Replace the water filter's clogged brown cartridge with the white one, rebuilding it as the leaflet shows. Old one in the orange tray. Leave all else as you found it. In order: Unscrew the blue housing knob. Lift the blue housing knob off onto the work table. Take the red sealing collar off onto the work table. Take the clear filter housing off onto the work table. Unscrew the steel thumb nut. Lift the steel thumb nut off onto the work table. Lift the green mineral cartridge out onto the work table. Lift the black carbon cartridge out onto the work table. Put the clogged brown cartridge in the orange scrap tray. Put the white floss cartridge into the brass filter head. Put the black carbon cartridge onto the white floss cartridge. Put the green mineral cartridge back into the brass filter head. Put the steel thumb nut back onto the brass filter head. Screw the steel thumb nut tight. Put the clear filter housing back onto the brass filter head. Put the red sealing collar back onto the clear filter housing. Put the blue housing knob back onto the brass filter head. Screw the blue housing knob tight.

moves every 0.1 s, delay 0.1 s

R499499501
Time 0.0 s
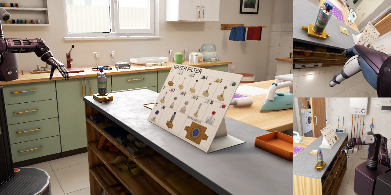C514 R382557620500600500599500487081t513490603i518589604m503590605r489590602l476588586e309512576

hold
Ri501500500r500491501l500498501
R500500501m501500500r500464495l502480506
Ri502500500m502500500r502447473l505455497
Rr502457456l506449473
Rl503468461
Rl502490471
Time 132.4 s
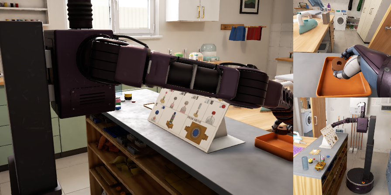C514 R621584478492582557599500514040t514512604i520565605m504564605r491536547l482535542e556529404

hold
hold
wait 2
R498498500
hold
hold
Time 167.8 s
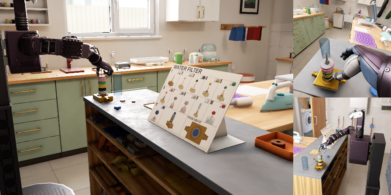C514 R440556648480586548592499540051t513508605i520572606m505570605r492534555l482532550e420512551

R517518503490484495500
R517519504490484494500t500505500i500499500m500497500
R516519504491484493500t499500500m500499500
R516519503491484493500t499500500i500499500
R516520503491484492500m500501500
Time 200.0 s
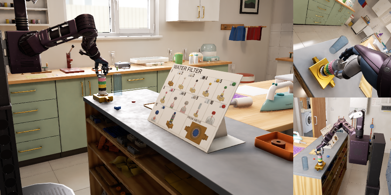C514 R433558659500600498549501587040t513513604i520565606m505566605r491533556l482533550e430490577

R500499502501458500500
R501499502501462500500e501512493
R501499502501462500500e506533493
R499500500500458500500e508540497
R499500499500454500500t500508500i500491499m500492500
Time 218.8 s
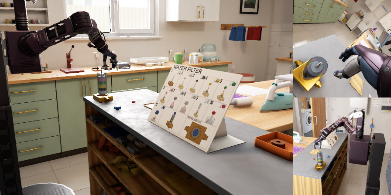C514 R451551655500600501572500569036t512514604i520563605m505563605r492534555l482533550e429491573

R535538491500497499500i500502500m500502500e506528497
R536538491500497499500t500497501r500500501l500500501e506528500
R536538491500497500500m500501501e506525505
R535538492500497499500
R533539493500497499500
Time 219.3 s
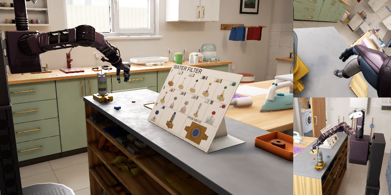C514 R470571650499600500568500573036t513515605i520564605m505564605r492534556l482533550e432504575

R528539494500497499500
R522539495
R513533497500499499500
R506525499e501521506
R501512500
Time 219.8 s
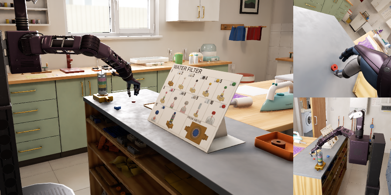C514 R481590647500600500565500576036t513515605i520564605m505564605r492534556l482533550e434515581

R499504500
hold
R498499501
R498500501
R498505501
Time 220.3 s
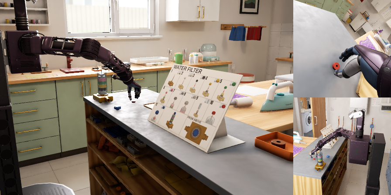C514 R482593647501600500565500576036t513515605i520564605m505564605r492534556l482533550e434516581

R498509501500500501500t500507500i500495501m500494500
R498511501t500513500i500489501m500488500
R498510500i500488500m500488500
R498506500t500504499i500497499m500497499r500500499
Rt500508497i499498498m500497498r500500498l500500498
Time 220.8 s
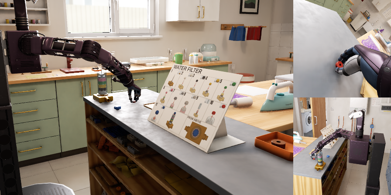C514 R482597647500600500565500576018t513524605i520554606m505555606r492534556l482533550e434519582

Rt501512496i499497498m500495497r500500497
R499502500i499496499m500494498l501500498
R499500500r500500498l501501498
R497490501r500500498
R494477502i500496499r500500498l500500498
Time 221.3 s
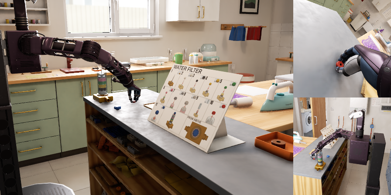C514 R481597647500600500565500576016t513526604i519554605m505555605r492534553l483533548e434518582

R487464503500499499500t500506499i500498500m500495499r500500498l500500498
R478458505500497499500r500500498
R469457508500496500500t500507498i500497499m500495498r500500498l500500498e495474484
R463457510500496501500t501509498r500500498
R460458510499496501500t501510497i499496499m499494498r500501498l500501498
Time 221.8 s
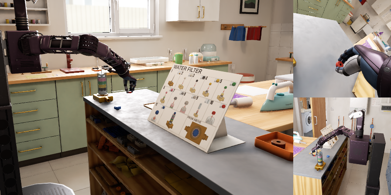C514 R472578650500600500562499578017t513525604i520554605m506555605r492534550l482533545e432507574

R459457510499496500500t501511497
R460457511500496500500m500493498
R460457511500496500500i500495499r500501499l500501499
R459458511500495501500e495477498
R459458511500495501500
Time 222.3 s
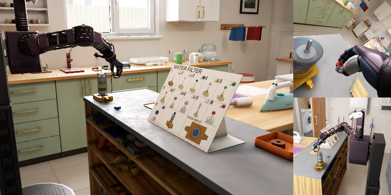C514 R452557655501600500557499582016t513526604i520554605m506555606r492535547l482535543e429497570

R459461511499496501500
R462467510499496500500
R471485508
R481503505500498501500
R491509503t500509498i499497499m499494498r499501500
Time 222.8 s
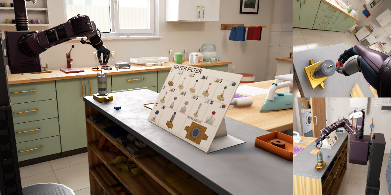C514 R434542659501600500552500586016t513526604i520553605m506555606r492535547l482535543e428490573

Rt500507498i499498499m499495498
hold
Rt500508498
hold
R499502500
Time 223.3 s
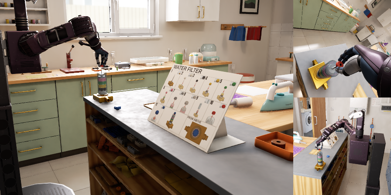C514 R433544660500600500551500586017t513525604i520554605m505555605r491536547l482535543e429490573

R499504500
R499506500
R499507500
hold
hold
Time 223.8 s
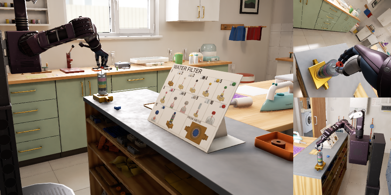C514 R433547659500600500551500586017t513525604i520554605m505555605r491536547l482535543e429492573

hold
R499505501
R499510501
R499512501
R499511501t499506499m500496499
R498507500500499500500t500502500i500499500m500499500
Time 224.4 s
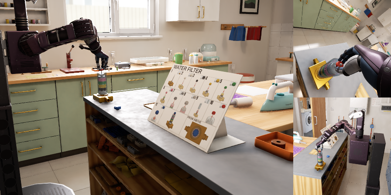C514 R433551660500600500551500586017t513525604i520554605m505555605r491536547l482535543e430494574

Rt500499500i500501500m500501500
Rt500497500i500504500m500503500
Rt500495500i500505500m500505500
Rt500493500i500506501m500506500r500500501l500499503
R499500501t500493500i500503501r500498505
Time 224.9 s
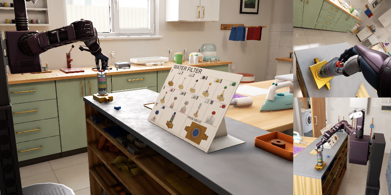C514 R433552659500600500550500587024t513522605i520558605m505558605r491536547l482535543e430495573

Rt500494500i500501500m501504500r500499504l501498505
Rt500498500i500501500l500500503
R499495501t500498500i500504500m500503500r501499503l500500502
R499484501t500499500i500505500l500500501e496487498
R501476497500499499500t500491500i500511500m500509500r500499503l500500501e494486493
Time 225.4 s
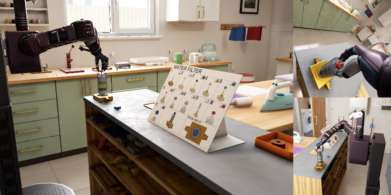C514 R433551659500600500550500587035t513515605i520562606m505564605r492534553l481534548e429493573

R506476488500498499500l501499502
R512489476500496500500
R519508465500495500500
R522524459500494500500
R523531457500494500500
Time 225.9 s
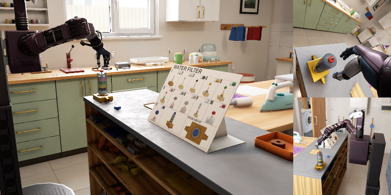C514 R439547648500600500545500589052t512507605i520572605m505572605r492533555l482533550e424497559

R522531458500495500500
R523531459499495500500
R523531458499494500500
R523531458500494499500
R523532458500494499500
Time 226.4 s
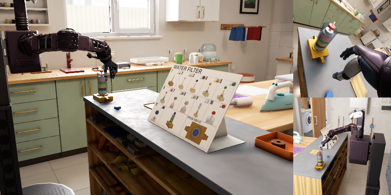C514 R451563626499600500536500593052t512507605i520572605m505572605r492533555l482533550e415508545

R522533459500494499500
R519535465499495500500
R514540475499496500500
R508541486499497499500e508506507
R503535494e508505508
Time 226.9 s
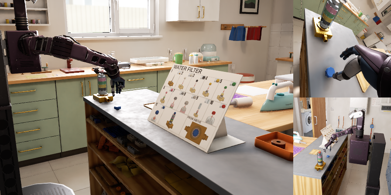C514 R461582609499600500528500596052t512507605i520572605m505572605r492533555l482533550e414513543

R500523499e507503507
R499511501
R499502501
hold
hold
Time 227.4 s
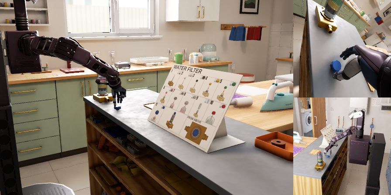C514 R461590608500600500527500596052t512507605i520572605m505572605r492533555l482533550e415514545

R499505502
R498511502t500507500i500495500m500494500
R498513502500500501500t500513500i500489500m500488500
R499511501i500488500m500488500
R499506501t500501500i500499500m500499500
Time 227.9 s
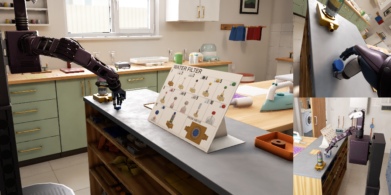C514 R461594608499600500527500596036t512515605i520564606m505564605r492533555l482533550e417515547

Rt501505499i500498499m500498499
Rt501511498i499496499m500496499r500500498l500500498
Rt501513497i499493499m500493498
R499498501r500500497l501500498
R499488501i500493499m500494499l501501498
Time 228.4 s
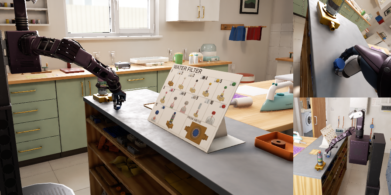C514 R461595608499600500527500596030t513519604i520562605m505561605r492533553l482533548e417515547

R499475501t500511498r500500498
R499461502r500500498l500500498
R497454504t501512498i499493499m500494498r500500498l500500498
R491452515500501500500t501514497m500493498r500500498
R485455527500502500500t502515496i499492498r500500498l500500498
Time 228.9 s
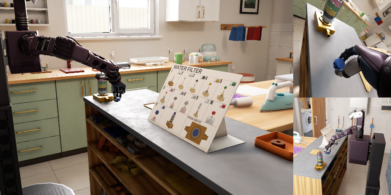C514 R461579609500600500527500596030t512519604i520561605m506561605r492533550l482534545e412511542

R480460536500503500500t502516496m499492498r500501498l500501498
R478463540500503500500
R477465542
R477467542500502500500
R476467542500503500500r500501499
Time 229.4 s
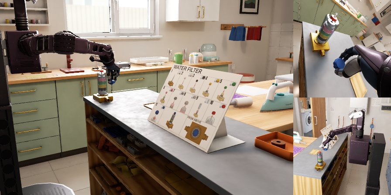C514 R451560628500600500531500595029t513519604i520561605m505560605r492534548l482535543e417506547

R476466542
R476466542501502501500
R476467542501503501500e515475531
R476470542500503500500e514474534
R478477539500502500500t501516496r499501500e511475535
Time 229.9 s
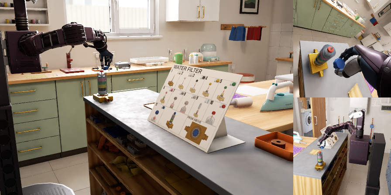C514 R439543649500600500536500593029t513519604i520561605m505560605r492535547l482535543e425494562

R483493529e508486526
R490508517501501500500e506498515
R495511507
hold
hold
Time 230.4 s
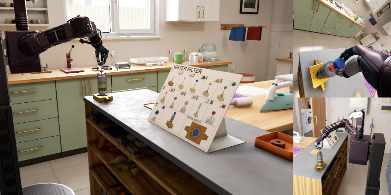C514 R433542659500600501538499593029t513519604i520561605m505560605r491536547l482535543e428491571

hold
R500502499
R502505498
R501508499
R500509500
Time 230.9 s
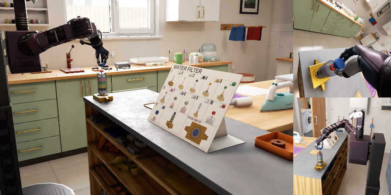C514 R434544659500600501538499593029t513519604i520561605m505560605r491536547l482535543e428492570

R499507501
hold
hold
hold
R499503500
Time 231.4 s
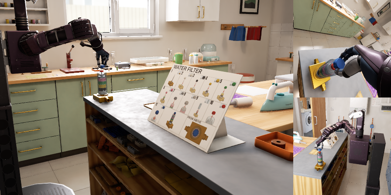C514 R434545659500600501537499593029t513519604i520561605m505560605r491536547l482535543e428493570

R499506500499502500500
R499505500499511500500t500515496i498491498m501493497
R498502501500523500500
R497500500500536500500
R497500500500546500500e505486530
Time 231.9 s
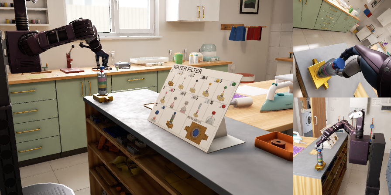C514 R434547659500600500563500578029t512520604i520562605m506561605r491536547l482535543e430493574

R497500501499550500500e501468543
R497500501499551499500e493453554
R497500501499551499500e482445561
R498500500499551499500e472446564
R498500500499552500500t504514497e464452565
